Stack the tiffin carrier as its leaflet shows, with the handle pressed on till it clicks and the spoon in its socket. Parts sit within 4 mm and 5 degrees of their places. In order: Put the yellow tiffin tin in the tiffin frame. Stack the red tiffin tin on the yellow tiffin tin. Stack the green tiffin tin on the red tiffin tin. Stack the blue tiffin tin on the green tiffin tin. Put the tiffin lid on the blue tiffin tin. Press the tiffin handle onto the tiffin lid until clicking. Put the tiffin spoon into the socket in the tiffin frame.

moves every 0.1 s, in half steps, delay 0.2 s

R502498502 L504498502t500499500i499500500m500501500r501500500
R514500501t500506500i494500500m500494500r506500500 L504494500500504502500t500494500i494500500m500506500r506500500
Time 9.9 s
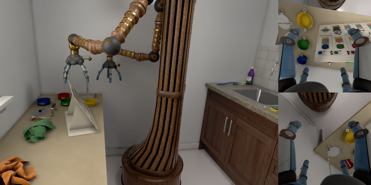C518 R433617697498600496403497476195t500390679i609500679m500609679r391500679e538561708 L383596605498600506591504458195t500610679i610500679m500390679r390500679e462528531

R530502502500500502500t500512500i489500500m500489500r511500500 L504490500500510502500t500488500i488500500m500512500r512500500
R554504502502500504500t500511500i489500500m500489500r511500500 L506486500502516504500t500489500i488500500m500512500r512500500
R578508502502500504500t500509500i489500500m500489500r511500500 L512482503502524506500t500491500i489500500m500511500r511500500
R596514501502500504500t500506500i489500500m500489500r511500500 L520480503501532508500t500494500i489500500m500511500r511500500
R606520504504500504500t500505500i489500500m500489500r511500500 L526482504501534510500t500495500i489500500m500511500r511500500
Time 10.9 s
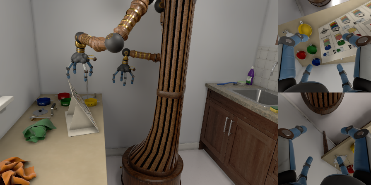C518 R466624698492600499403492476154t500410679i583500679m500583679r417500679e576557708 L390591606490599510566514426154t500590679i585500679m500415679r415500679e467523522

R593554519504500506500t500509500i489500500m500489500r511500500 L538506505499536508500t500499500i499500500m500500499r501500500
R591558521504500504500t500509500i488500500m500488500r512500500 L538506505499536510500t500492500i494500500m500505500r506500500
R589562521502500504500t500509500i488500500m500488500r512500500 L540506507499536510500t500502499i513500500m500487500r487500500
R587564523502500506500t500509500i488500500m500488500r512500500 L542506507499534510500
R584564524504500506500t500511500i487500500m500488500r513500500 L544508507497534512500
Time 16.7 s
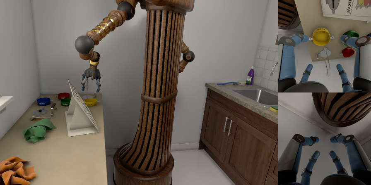C518 R534701721480597513402480500059t500460679i539500678m500539678r461500678e616556693 L400625649479594527444512418145t500582679i583500679m500417679r417500679e422530530

R502540502e500540500 L502538502e500540500
R502540500e500540500 L502538500e500540500
R500536500e504538499 L502534500e500538498
R500524500e508532499 L500524502e498534498
R502512502 L500512502
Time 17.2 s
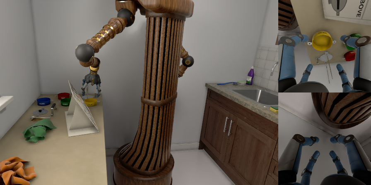C518 R534712721480597513402480500059t500460679i539500678m500539678r461500678e616567693 L400636649479594527444512418145t500582679i583500679m500417679r417500679e422541530

hold
hold
hold
hold
L499510506499500496500t500496500i499500500m500501500r501500500
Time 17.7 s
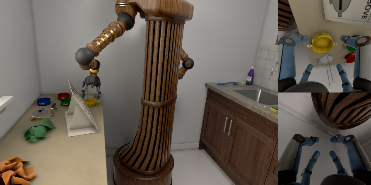C518 R534715721480597513402480500059t500460679i539500678m500539678r461500678e617571693 L400639649479594527444512418145t500582679i583500679m500417679r417500679e422546530

L497522515498502490500t500492500i495500500m500505500r505500500
L492536522497504484500t500493500
L491546526497504482500t500497500i495500500m500505500r505500500
L492548522497504484500i495500500m500505500r505500500
L495548515498502490500
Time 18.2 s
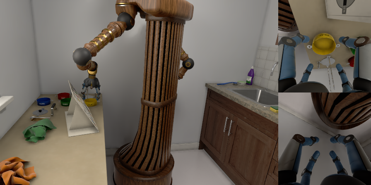C518 R534715721480597513402480500059t500460679i539500678m500539678r461500678e617572693 L399646652488596526444515418134t500576679i579500679m500421679r421500679e417546534

L499548508i497500500m500503500r503500500e501526518
R502500500 L503544504t500499500e510526512
L504536501500500500500t500494500i492500500m500508500r508500500e508518509
L502528500t500498500i499500500m500501500r501500500e505512507
L500516502t500495500i493500500m500507500r507500500
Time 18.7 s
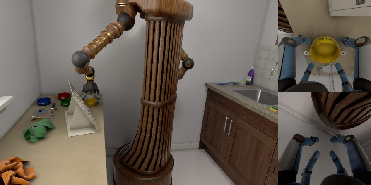C518 R534715721480597513402480500059t500460679i539500678m500539678r461500678e617572693 L398659655494597525444518419130t500576679i574500679m500426679r426500679e413552541

Lt500501500i503500500m500497500r497500500
Lt500502500i504500500
hold
L502502500t500503500i505500500
Li505500501
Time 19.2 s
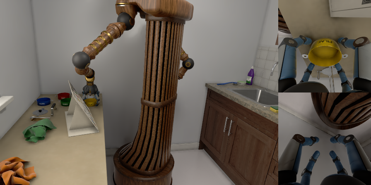C518 R534715721480597513402480500059t500460679i539500678m500539678r461500678e617572693 L398662655495597525444518419125t500572679i571500679m500428679r428500679e413553543

Lt500503500i506500501
hold
Lt500498500i499501501m500503500r503500500
Lt500491500i492500500m500508500r508500500
Lt500488500i489500500m500512500r512500500
Lt500493500i499500500m500505500r505500500
Lt500493499i488501498m500512498r512500498
Lt500487497i478501495m500521495r522500495
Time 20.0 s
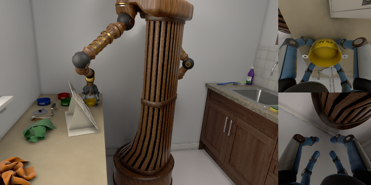C518 R534715721480597513402480500059t500460679i539500678m500539678r461500678e617572693 L398662655495597525444518419110t500565679i564499679m500435679r434500679e413553543

L502496502t500480495i469501492m500530492r531500492
L502482502t500481496i471500493m499528493
L500464502500496500500m499527494
L500446500500484500500r528499493
L502432502498474498500
L504422501496468499500
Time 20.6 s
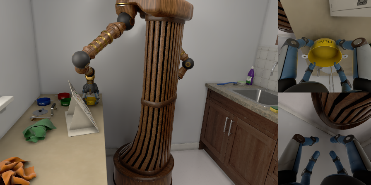C518 R534715721480597513402480500059t500460679i539500678m500539678r461500678e617572693 L398658655494597525445518418105t500563678i562500678m501438678r437501678e413552542

L502418502496464499500e523516494
L503418504497462496500e522520500
L501420506497462496500e514522508
L500424510496464499500e506526519
L499428516496464499500
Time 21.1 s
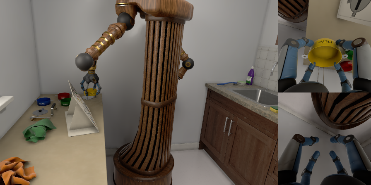C518 R534715721480597513402480500059t500460679i539500678m500539678r461500678e617572693 L398635655489597520477517404105t500563678i562500678m501438678r437500678e419554539

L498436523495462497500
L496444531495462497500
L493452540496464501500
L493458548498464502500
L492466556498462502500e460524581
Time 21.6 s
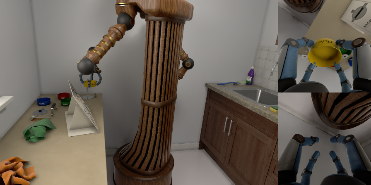C518 R534715721480597513402480500059t500460679i539500678m500539678r461500678e617572693 L397618660486598512512514402105t500563678i562500678m501438678r437500678e418563548

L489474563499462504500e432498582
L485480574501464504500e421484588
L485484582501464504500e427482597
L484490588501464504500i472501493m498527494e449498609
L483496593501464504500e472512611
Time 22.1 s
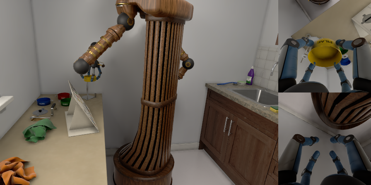C518 R534715721480597513402480500059t500460679i539500678m500539678r461500678e617572693 L393611675481598506542513410105t500563678i562500678m501438678r437500678e405567570

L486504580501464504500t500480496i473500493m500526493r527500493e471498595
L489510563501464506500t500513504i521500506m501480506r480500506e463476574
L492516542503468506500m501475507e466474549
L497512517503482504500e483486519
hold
